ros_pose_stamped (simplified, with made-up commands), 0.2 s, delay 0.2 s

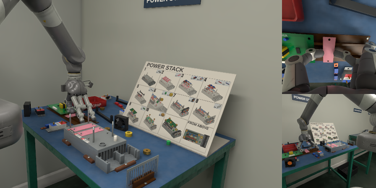R 607 230 17, -1 -4 -100, -25 -97 4, 27, tips 0 -27 158, 30 115 165, 0 23 160, -30 116 164. Base. Camera -134 -564 391, 84 49 -24, 51 -86 6
pose: {position: {x: 0.6072, y: 0.2298, z: 0.0166}, orientation: {x: 0.992, y: -0.124, z: -0.004, w: 0.018}}
gripper: {position: 0.0265}
thumb: {thumb_x: 0.0000, thumb_y: -0.0266, thumb_z: 0.1580}
index: {index_x: 0.0303, index_y: 0.1151, index_z: 0.1650}
middle: {middle_x: 0.0000, middle_y: 0.0233, middle_z: 0.1599}
ring: {ring_x: -0.0303, ring_y: 0.1159, ring_z: 0.1639}
base: {forward: 0.0000, left: 0.0000, turn_left: 0.000}

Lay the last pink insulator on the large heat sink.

pose: {position: {x: 0.6055, y: 0.2276, z: 0.0608}, orientation: {x: 0.992, y: -0.124, z: -0.004, w: 0.018}}
gripper: {position: 0.0239}
thumb: {thumb_x: 0.0000, thumb_y: -0.0256, thumb_z: 0.1578}
index: {index_x: 0.0303, index_y: 0.1201, index_z: 0.1603}
middle: {middle_x: 0.0000, middle_y: 0.0221, middle_z: 0.1595}
ring: {ring_x: -0.0303, ring_y: 0.1164, ring_z: 0.1638}
base: {forward: 0.0001, left: 0.0000, turn_left: 0.000}
